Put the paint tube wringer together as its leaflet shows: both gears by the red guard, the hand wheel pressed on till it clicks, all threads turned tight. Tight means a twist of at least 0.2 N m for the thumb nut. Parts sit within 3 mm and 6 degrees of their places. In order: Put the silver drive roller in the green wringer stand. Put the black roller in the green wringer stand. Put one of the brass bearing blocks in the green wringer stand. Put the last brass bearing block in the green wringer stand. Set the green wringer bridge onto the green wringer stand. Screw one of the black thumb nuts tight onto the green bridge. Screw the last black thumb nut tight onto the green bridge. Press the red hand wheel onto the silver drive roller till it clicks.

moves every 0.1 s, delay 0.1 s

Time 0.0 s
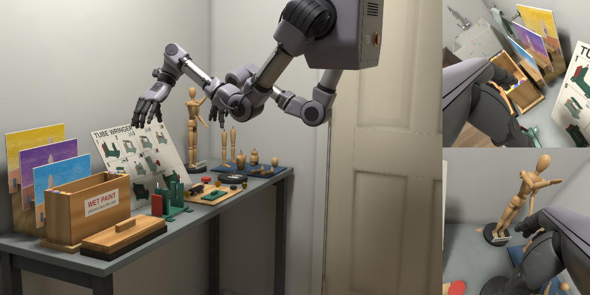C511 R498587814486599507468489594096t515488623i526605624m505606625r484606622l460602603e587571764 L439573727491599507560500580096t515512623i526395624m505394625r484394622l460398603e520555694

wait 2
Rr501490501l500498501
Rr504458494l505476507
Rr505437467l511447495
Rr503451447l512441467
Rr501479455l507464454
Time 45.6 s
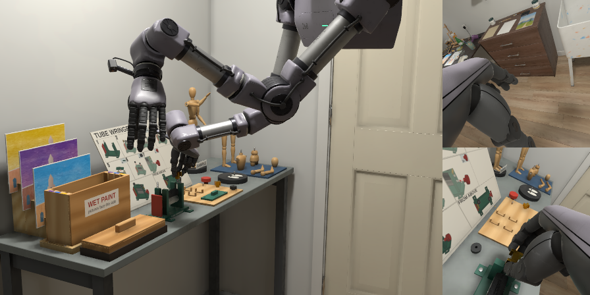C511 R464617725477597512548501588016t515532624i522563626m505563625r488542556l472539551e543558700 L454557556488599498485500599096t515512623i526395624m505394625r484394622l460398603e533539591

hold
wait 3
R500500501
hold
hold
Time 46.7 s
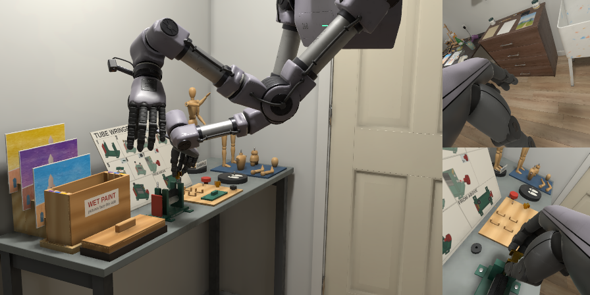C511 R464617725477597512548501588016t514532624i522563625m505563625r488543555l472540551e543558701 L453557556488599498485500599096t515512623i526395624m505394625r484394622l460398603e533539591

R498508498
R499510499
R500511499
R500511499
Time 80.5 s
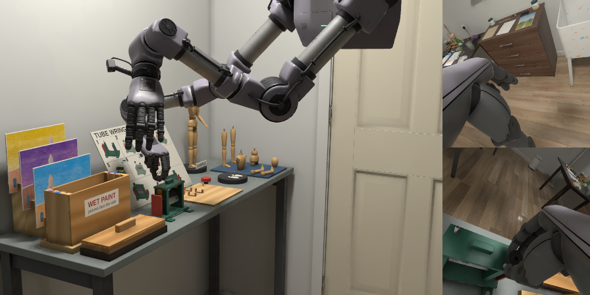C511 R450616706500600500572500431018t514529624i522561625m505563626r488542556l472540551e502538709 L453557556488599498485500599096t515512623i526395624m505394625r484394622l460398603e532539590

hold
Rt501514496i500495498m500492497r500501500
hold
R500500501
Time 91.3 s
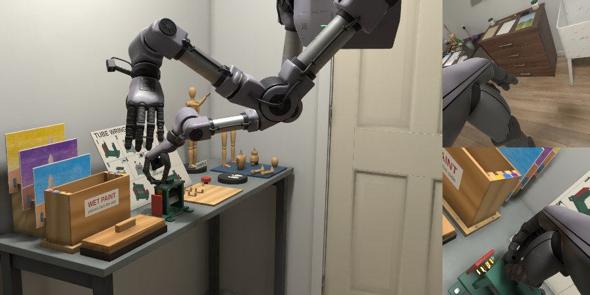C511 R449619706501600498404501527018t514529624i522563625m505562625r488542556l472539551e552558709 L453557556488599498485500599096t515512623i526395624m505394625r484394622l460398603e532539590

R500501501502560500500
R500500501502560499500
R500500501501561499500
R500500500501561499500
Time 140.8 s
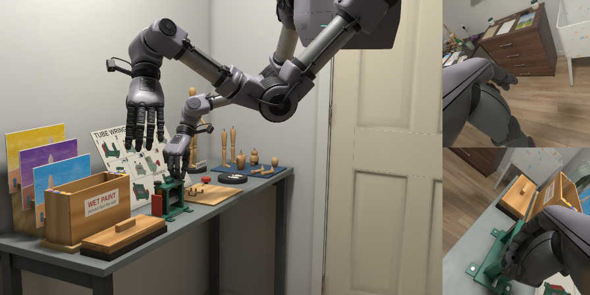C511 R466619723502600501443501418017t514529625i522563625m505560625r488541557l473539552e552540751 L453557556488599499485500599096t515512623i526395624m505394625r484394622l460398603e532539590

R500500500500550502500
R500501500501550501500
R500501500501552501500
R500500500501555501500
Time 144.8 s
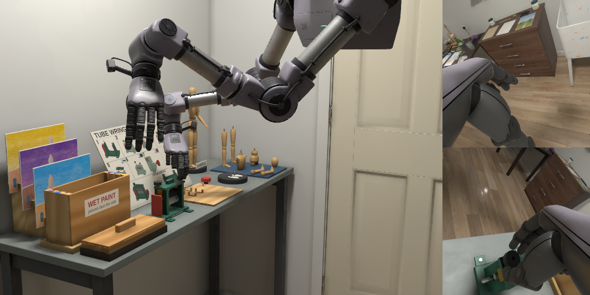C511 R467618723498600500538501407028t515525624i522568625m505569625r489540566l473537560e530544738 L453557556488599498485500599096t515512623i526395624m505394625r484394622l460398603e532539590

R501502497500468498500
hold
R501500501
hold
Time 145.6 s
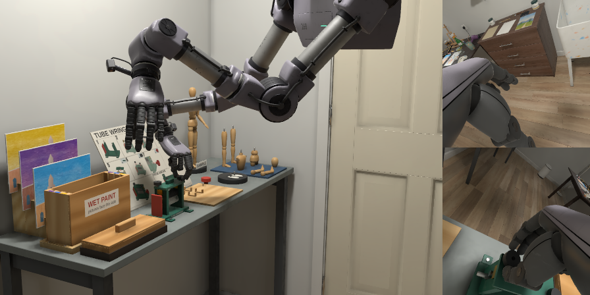C511 R467619723500600500578500437025t515526624i522565626m505567625r489540566l473537560e520545725 L453557556488599498485500599096t515512623i526395624m505394625r484394622l460398603e532539590

Rt500498500i500499499m500495500
Ri500500499m500495500
Rt500506499i500495499m500499499
Rt501513497i499491498m500496497r500500497l500500498
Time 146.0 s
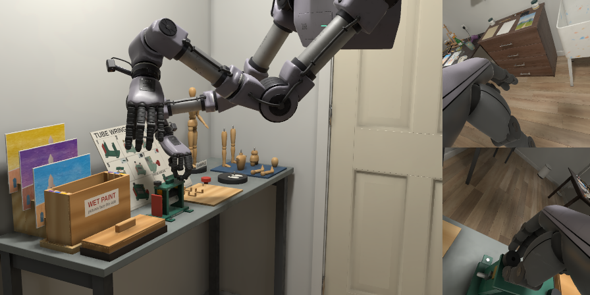C511 R467619723500600500578500437023t515525624i522563625m505562626r489540566l473537560e520545725 L453557556488599498485500599096t515512623i526395624m505394625r484394622l460398603e532539590

R499500501500507500500
R499500501500529500500t501513497i499491498m500494498r500500497l500500497
R499500500500551500500t501514497i499491497m500494498r500500497
R499500501500561500500t502515496i499489497m500493498r500500497l500500498
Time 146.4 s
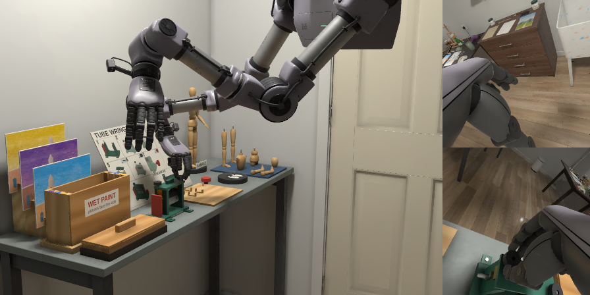C511 R467619723500600500566500425019t515528624i522562626m505562625r489540563l473537557e522545729 L453557556488599498485500599096t515512623i526395624m505394625r484394622l460398603e532539590

R499500500500562500500t502517495i499488496m500492497r500500497l500500498
R499500501500563501500t503518495i499487496m500491497r500501497l500500498
R500500501499562501500l500500498
R500500501499559501500r500501498l500501498
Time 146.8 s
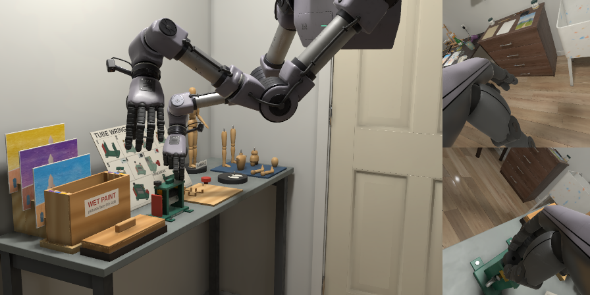C511 R467619723501600501485501401018t515528624i522562626m505561625r489540559l473537555e541541746 L453557556488599499485500599096t515512623i526395624m505394625r484394622l460398603e532539590

R500501501500554501500m500494497r500501498l500501498
R500500501500552501500m500492496l500501498
R500500501500551501500
R500500501501551501500t502518494r500501499l500501499
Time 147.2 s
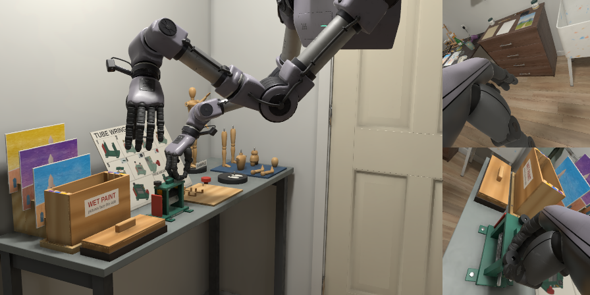C511 R466619723501600500419501441018t515528624i522562626m505561625r488542557l473538552e560542748 L453557556488599498485500599096t515512623i526395624m505394625r484394622l460398603e532539590

R501500501501552501500
R501500501501553501500
R501501501501558500500
R501500501502561499500
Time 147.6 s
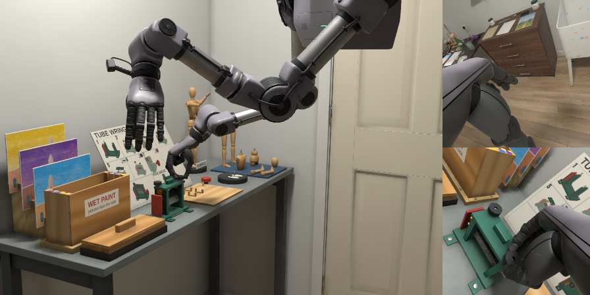C511 R466619723501600499401501511018t515529624i522562626m505561625r488543556l472539551e569551732 L453557556488599498485500599096t515512623i526395624m505394625r484394622l460398603e532539590

R501500501502564499500
R501500500502564500500i499487495m500493497l500501500
R501500500501563500500
R501500500501563499500
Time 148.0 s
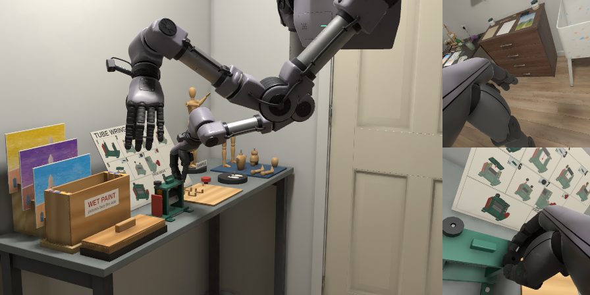C511 R466619723500600499445501584018t515528624i522562626m505561625r488543556l472540551e561558712 L453557556488599498485500599096t515512623i526395624m505394625r484394622l460398603e532539590

R501500500501561498500
R501500499501558498500
R501499499501538499500
R501499499501515499500
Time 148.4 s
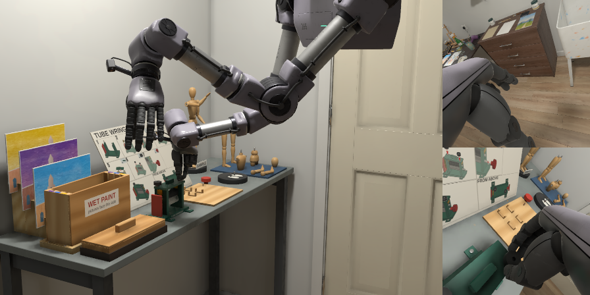C511 R467619723499600499529501596018t514528624i522561625m505561625r488543556l472540551e540558702 L452557556488599498485500599096t515512623i526395624m505394625r484394622l460398603e532539590

R501500499500503499500
Rt503517495i499489496m500494498
Rt503518495i499487496m500493498
Rt502514496i499490497m500495498
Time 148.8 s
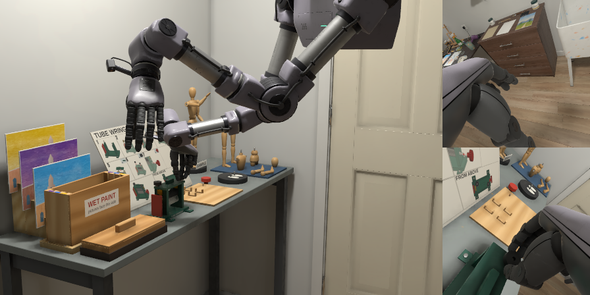C511 R467619723500600500542500591018t514528624i522562625m505561625r488543556l472540551e537557702 L452557556488599498485500599096t515512623i526395624m505394625r484394622l460398603e532539590

R500499500500497500500t500505499i500497499m500498499
R499498500500491500500t500499500i500500499m500500499
R499496500500471500500i500501500m500501500
R499495500500451500500t500499500
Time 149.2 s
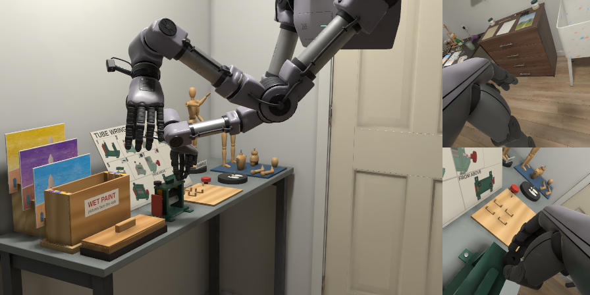C511 R467619723500600500537500593021t515527624i522563626m505562625r488543556l472540551e538557702 L453557556488599498485500599096t515512623i526395624m505394625r484394622l460398603e532539590

R501497500500442500500i500501500m500501500
R501499500500439500500t500497500i500503500m500503500
R500500499500439501500i500503500
R500500499499437501500t500499500i500503500m500503500r500500501l500500501
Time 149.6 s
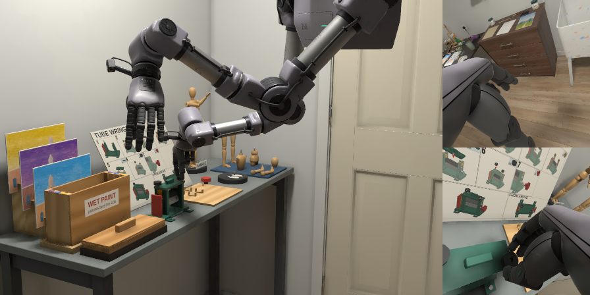C511 R466618723501600500463501593024t515526624i522565625m505564625r488543556l472540551e556559708 L453557556489599498485500599096t515512623i526395624m505394625r484394622l460398603e532539590

R501500500499439501500t500501500i500503500m500502500r500499505l500499504
R500499500499439501500r500497506l500499504
R500499500499440501500i500501500m500501500r500498507l500499504
R500499500498443501500r500499505l500499504
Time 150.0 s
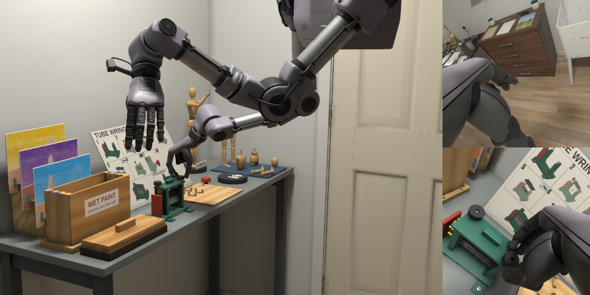C511 R467618723501600501404501529028t515525624i522568626m505567625r488541560l472539554e569553727 L453557556488599498485500599096t515512623i526395624m505394625r484394622l460398603e532539590

R500499500498446500500l500499503
R501499500498447500500r500500502l500499503
R500499500498449500500
R500499500499450500500
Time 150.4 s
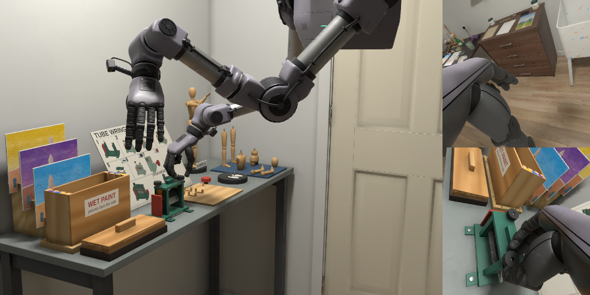C511 R467618723501600501412501452028t515525624i522568625m505568625r489540565l473538559e563543746 L453557556488599498485500599096t515512623i526395624m505394625r484394622l460398603e532539590

R499498501499448500500
R500499500499445499500
R500498500498441499500
R500498499498438499500
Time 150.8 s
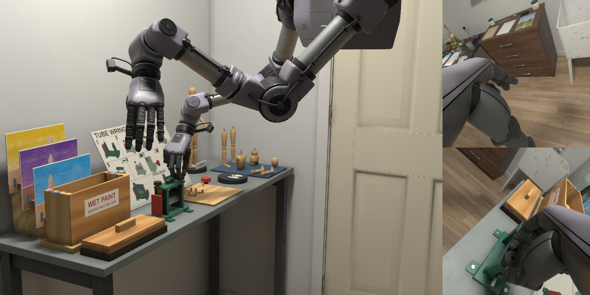C511 R467618723499600502468501405028t515525624i522568626m505568625r489540566l473538560e547539750 L453557556488599498485500599096t515512623i526395624m505394625r484394622l460398603e532539590

R500499500499438499500
R500502499500439498500
R500504499501442498500
R500503498501463498500
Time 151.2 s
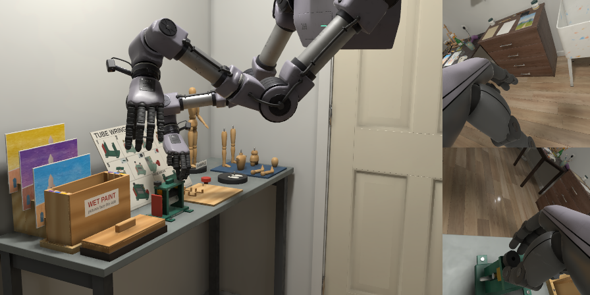C511 R467618723498600499553500415028t515525624i522568626m505568625r489540566l473538560e527544734 L453557556488599498485500599096t515512623i526395624m505394625r484394622l460398603e532539590

hold
hold
hold
R499499499500500500500
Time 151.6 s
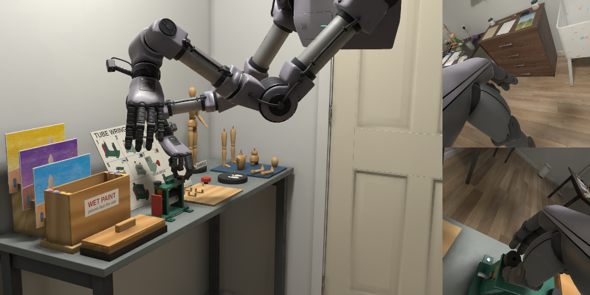C511 R467619723500600500578500437028t515525624i522568626m505568625r489540566l473538560e520545725 L453557556488599498485500599096t515512623i526395624m505394625r484394622l460398603e532539590

hold
Rt500503500i500496500m500497500
Rt500505500i499494500m500495500
hold
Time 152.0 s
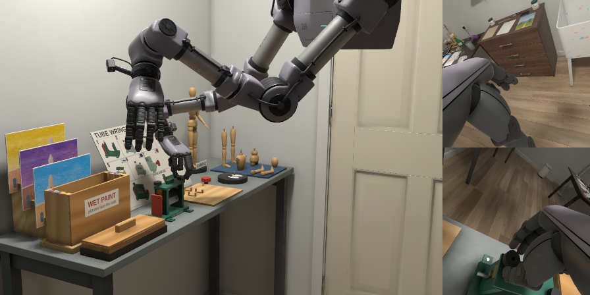C511 R467619723500600500578500437027t515526624i522568626m505567625r489540566l473538560e520545725 L453557556488599498485500599096t515512623i526395624m505394625r484394622l460398603e532539590

Rt500499500i499494500m500495500
Ri500499500m500495500
Rm500495500
Rt501506499i500495499m500499499
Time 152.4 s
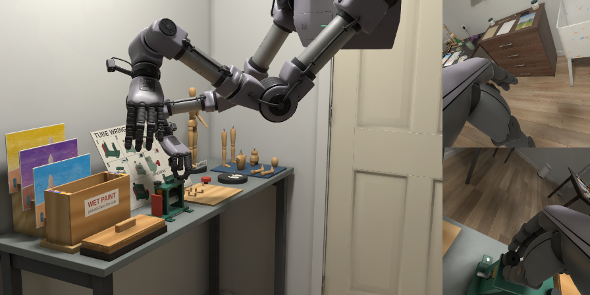C511 R467619723500600500578500437022t515526624i522563626m505561626r489540566l473538560e520545725 L453557556488599498485500599096t515512623i526395624m505394625r484394622l460398603e532539590

Rt501513497i499491497m500496497r500500498l500500498
Rt502519495i499488496m500493496r500500497
Rt502517496i499490497r500500497l500500497
R500500500500513500500i499490497r500500497
R500501501500537500500t502517495r500500497l500500498
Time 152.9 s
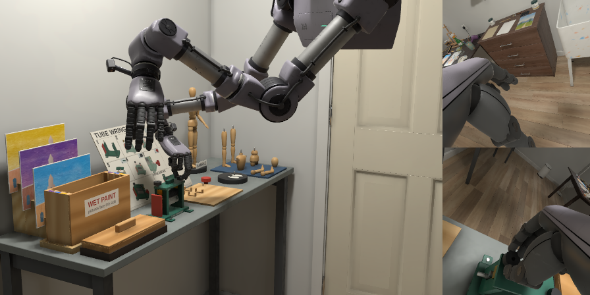C511 R467619723500600500576500436018t515528624i522562626m505560625r489540563l473538557e520545725 L453557556488599498485500599096t515512623i526395624m505394625r484394622l460398603e532539590

R500501501500554500500i499489496r500500497l500500498
R500500501500561500500t502518494i499488496m500492497r500501497l500500498
R500500501500561500500t503519495i499487496r500501497l500500498
R500501501499564501500l500501498
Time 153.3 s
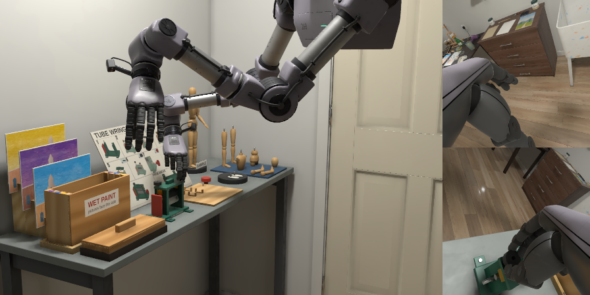C511 R467619723501600501512501401018t514529624i522562626m505561625r488541559l473538555e532543740 L453557556488599498485500599096t515512623i526395624m505394625r484394622l460398603e532539590

R500501501499561501500r500501498l500501498
R501501501499556501500
R500501501500553501500t503519494r500501499l500501498
R501501500500551501500
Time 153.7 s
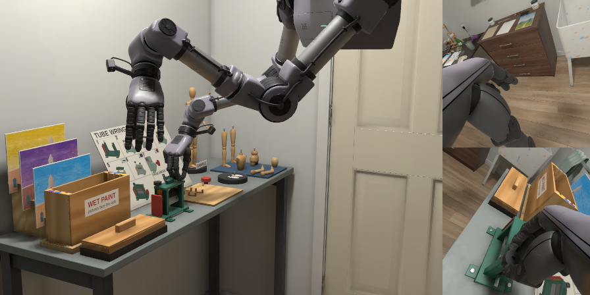C511 R467619723501600500434501425018t514529624i522562626m505560625r488542556l473539552e553540751 L453557556488599498485500599096t515512623i526395624m505394625r484394622l460398603e532539590

R501501500500551501500
R501501500501552501500
R501501500501553501500
R500501500501556500500
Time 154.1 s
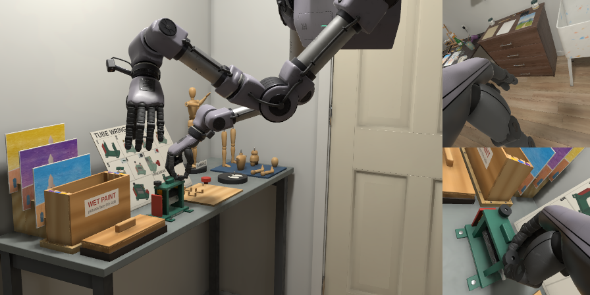C511 R466619723501600499401501489018t514529624i522562626m505560625r488542556l472540551e566547740 L453557556488599498485500599096t515512623i526395624m505394625r484394622l460398603e532539590

R500501501501559500500
R501501500502561500500
R501501500502563500500
R501501500502563499500
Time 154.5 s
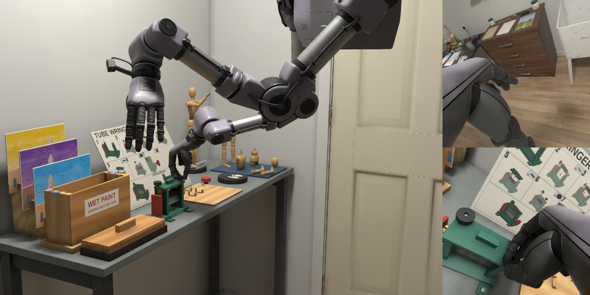C511 R467619723500600499426501567018t514529624i522562626m505560625r488542556l472540551e567556720 L453557556488599498485500599096t515512623i526395624m505394625r484394622l460398603e532539590

R501501500501562499500
R501501500501562499500
R501501500501562499500
R501500499501554498500m500494498r500501500l500501500
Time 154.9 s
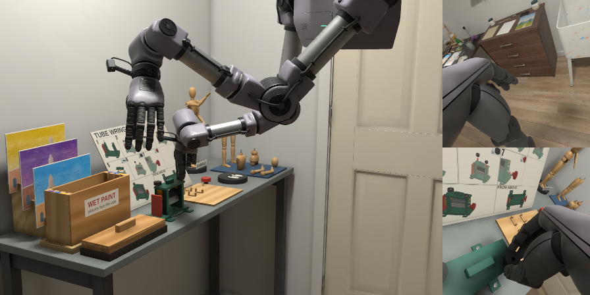C511 R467619723499600499506501600018t514528624i522562626m505560625r488542556l472540551e550559705 L453557556488599498485500599096t515512623i526395624m505394625r484394622l460398603e532539590

R500500499501530498500
hold
hold
Rt505520494m500493497
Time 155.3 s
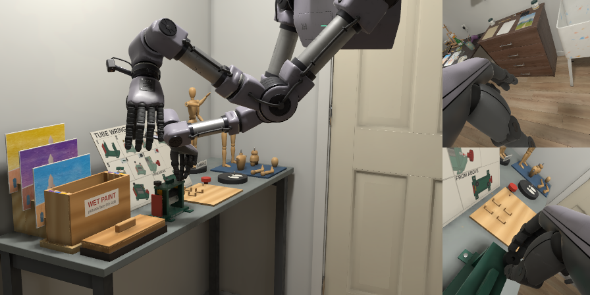C511 R467619723500600500542500591018t513528624i522562626m505560625r488543556l472541551e537557702 L453557556488599498485500599096t515512623i526395624m505394625r484394622l460398603e532539590

R500500500500499500500t503512497i499492498m500496499
R500499500500497500500t500502500i500499500m500499500
R499498500500486500500t499500500i500501500m500501500
R499497500500465500500t499499500
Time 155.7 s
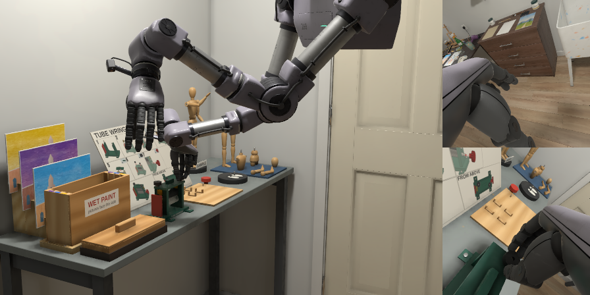C511 R467619723500600500539500592020t514527625i522563626m505561626r488543556l472541551e537557702 L453557556488599498485500599096t515512623i526395624m505394625r484394622l460398603e532539590

R499496500500447500500i500500499m500501499
R500497500500440500500t500499499i500500499
R499498500499439501500t500496499i500503499m500504499
R500500500499439501500t501496500i501506500m500506500r500498504l500498503
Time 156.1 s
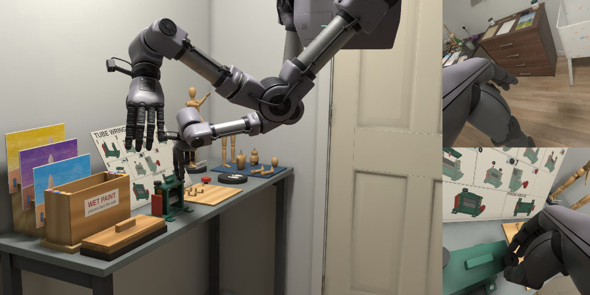C511 R466618723501600500465500594022t513526624i522564625m505563625r488543556l472541551e553559706 L453557556488599498485500599096t515512623i526395624m505394625r484394622l460398603e532539590

R501500500499440501500t501498500i500504500r500497506l500499504
R501500499499439501500t501501500r500497507l500499504
R500499500499439501500t501502500r500499505l500499505
R500499500499442501500t501502500r500500504
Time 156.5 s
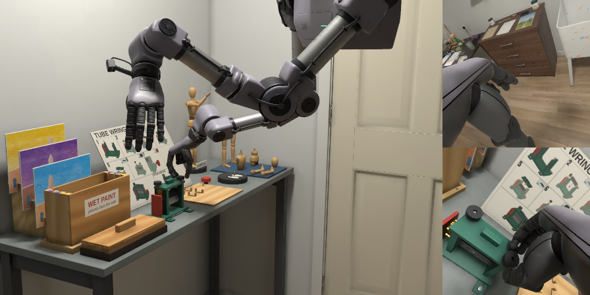C511 R467618723501600501406501534030t514524624i522569625m505569625r489540563l473539555e568555723 L453557556488599498485500599096t515512623i526395624m505394625r484394622l460398603e532539590

R500499500498445501500l500499503
R500500500498447500500
R500499501499448500500
R500499500499449500500
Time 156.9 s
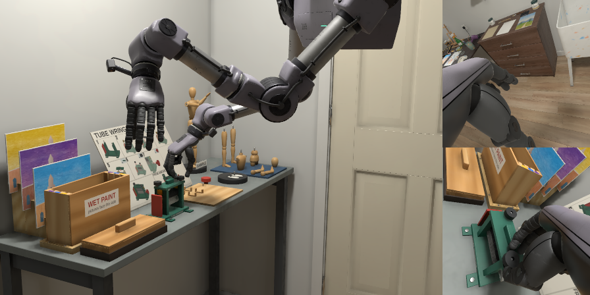C511 R467618723500600501409501458028t515525624i522568625m505569625r489540566l473538559e565545743 L453557556488599498485500599096t515512623i526395624m505394625r484394622l460398603e532539590

R500499500498449499500
R500499500498448499500
R500499500498444499500
R500499500499441499500
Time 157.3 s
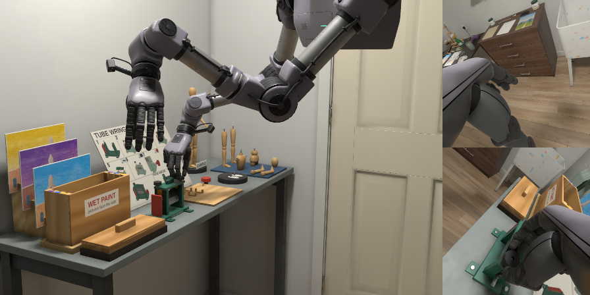C511 R467618723499600501462501407028t515525624i522568625m505568625r489540566l473538559e550539751 L452557556488599498485500599096t515512623i526395624m505394625r484394622l460398603e532539590

R500498499499438499500
R500499499500439498500
R500503499500438498500
R500504499500447498500
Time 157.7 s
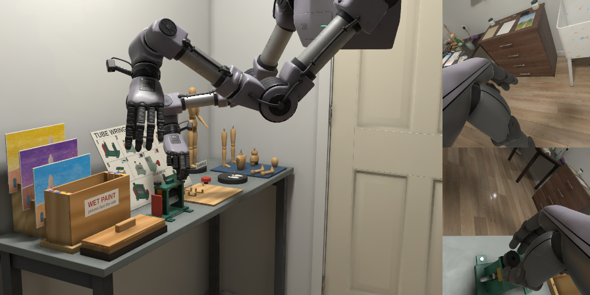C511 R467618723498600500547501412028t515525624i522568625m505569625r489540566l473538559e531544738 L453557556488599498485500599096t515512623i526395624m505394625r484394622l460398603e532539590

R500502498500467497500
hold
hold
hold
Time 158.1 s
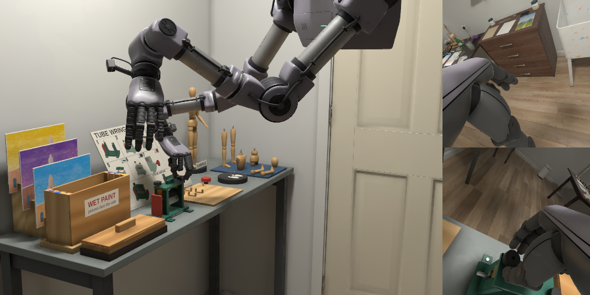C511 R467619723500600499578499437028t515525624i522568625m505569625r489540566l473538559e519545724 L452557556488599498485500599096t515512623i526395624m505394625r484394622l460398603e532539590

Rt500502500i500498500m500498500
Rt500504500i500495500m500496500
Rt500504500m500496500
Rt500499500i500495500m500496500
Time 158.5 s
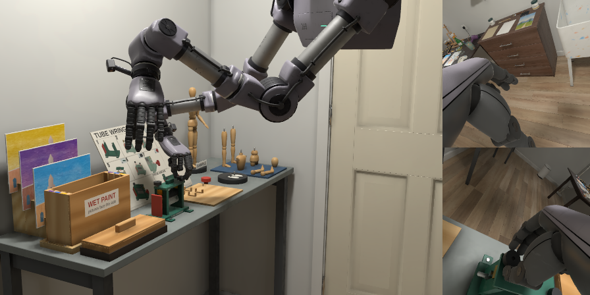C511 R467619723501600500578499437024t515527624i522565625m505566625r489540566l473538559e519545724 L453557556488599498485500599096t515512623i526395624m505394625r484394622l460398603e532539590

Ri500495500m500496500
Ri500500499m500495500
Ri500501500m500495500
Rt501506499i500496499m500499499
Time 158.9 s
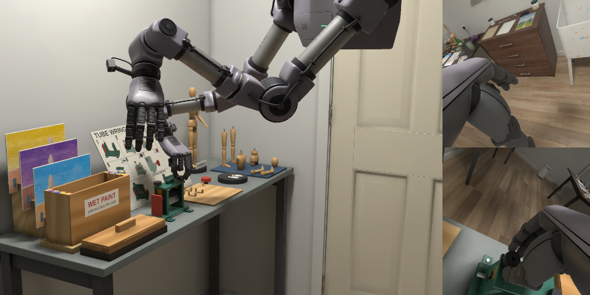C511 R467619723501600500578499437023t515525624i522563625m505562626r489540566l473538559e519545724 L453557556488599498485500599096t515512623i526395624m505394625r484394622l460398603e532539590

Rt501513497i499492498m500496497r500500497l500500498
Rt501515497i499491498m500494497
R500500501500507501500r500500497l500500497
R500500501501529501500r500500497
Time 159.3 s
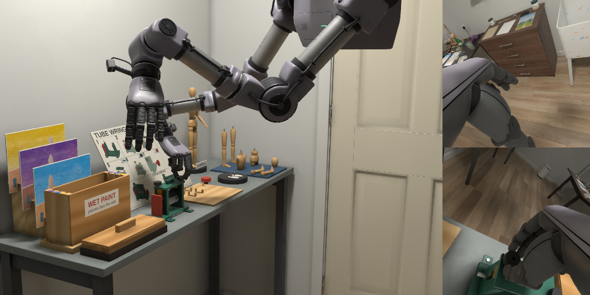C511 R467619723501600500577499436019t515528624i522562625m505562625r489540563l473538557e519545724 L453557556488599498485500599096t515512623i526395624m505394625r484394622l460398603e532539590

R500500500501550500500i499491497m500493497l500500498
R499500500500560500500t502515496i499490497m500492497r500500497l500500498
R499500501499563500500t503517495i499489496m500491496r500501497l500500498
R500500501499563501500t503518494l500501498
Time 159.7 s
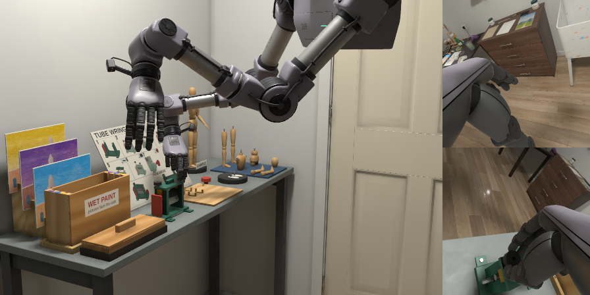C511 R467619723501600501518501402019t514528624i522562626m505562625r489540560l473538554e531544738 L453557556488599498485500599096t515512623i526395624m505394625r484394622l460398603e532539590

R500500501499562501500i499488496r500501498l500501498
R500500501499557501500r500501498l500501498
R498500502500554501500i499491497m500492497
R498502503500553501500
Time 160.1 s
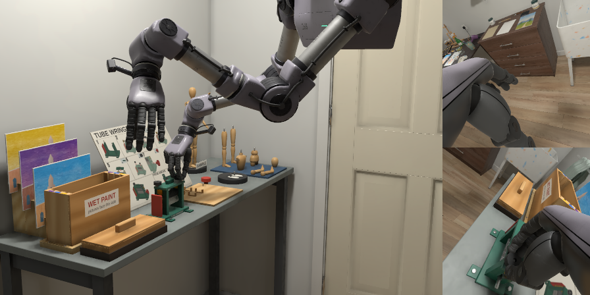C511 R467619722501600500439500421018t514528624i522561625m505562625r488542557l473539552e552540751 L453557556488599498485500599096t515512623i526395624m505394625r484394622l460398603e532539590

R499501502501551501500i499490497m500490497r500501499l500501499
R500500502501551500500
R500500502501552500500
R500501502501554500500
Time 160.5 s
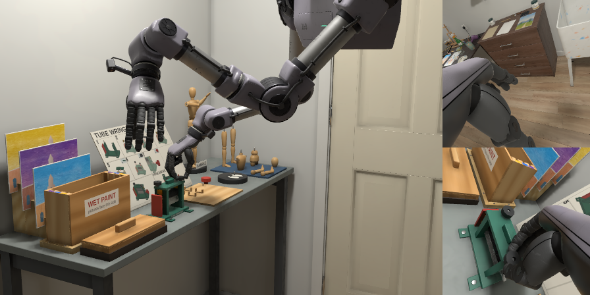C511 R467619723501600499401501483018t516529624i522561625m505562625r488543556l472540551e566546741 L453557556488599498485500599096t515512623i526395624m505394625r484394622l460398603e532539590

R501501502502558500500
R501501502502560500500
R501501501502561499500
R501501501501561499500t499517495m500491496
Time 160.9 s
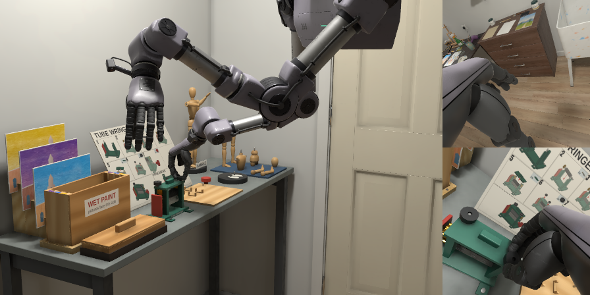C511 R466619723500600499421500562018t517528624i522561625m505561625r488543556l472540551e567555721 L452557556488599498485500599096t515512623i526395624m505394625r484394622l460398603e532539590

R502501501501563499500
R502501501501563499500
R502501500500562499500
R503500499500558499500
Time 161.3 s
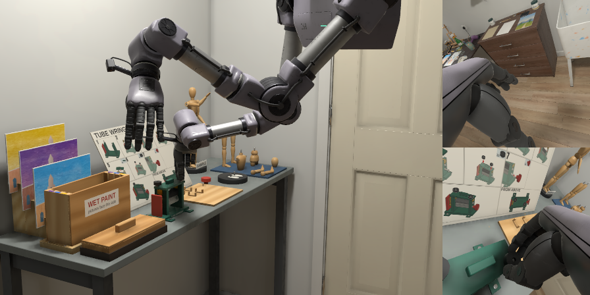C511 R466619723499600499499500600018t515528624i522560625m505561625r488543556l472540551e551559705 L452557556488599498485500599096t515512623i526395624m505394625r484394622l460398603e532539590

R502500499500538498500
R502500499500514498500
hold
hold
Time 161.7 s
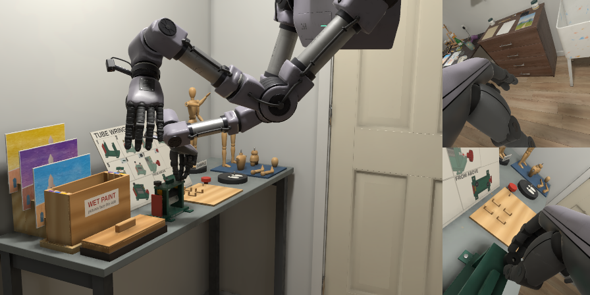C511 R467619723500600500543500590018t515528624i522560625m505561625r488543556l472540551e536557702 L452557556488599498485500599096t515512623i526395624m505394625r484394622l460398603e532539590

R501500499500496500500t501514496i500493498m500493497
R501499499500490500500t500505499i500498499m500498499
R500497499499470500500t500499500i500501500m500501500
R500496500499451500500
